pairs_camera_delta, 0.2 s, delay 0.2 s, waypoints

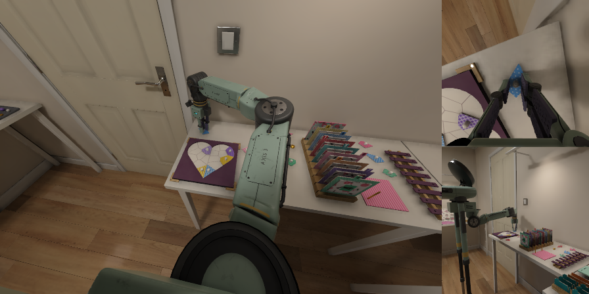R -93 -99 782, 0 67 74, 49 -64 59, 22. Base. Head 10 48. Camera 538, 0 -67 -74

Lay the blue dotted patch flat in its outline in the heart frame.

position x=+0 y=+0 z=-1 grip=-15 | base forward=+0 left=+0 turn_left=+0.0
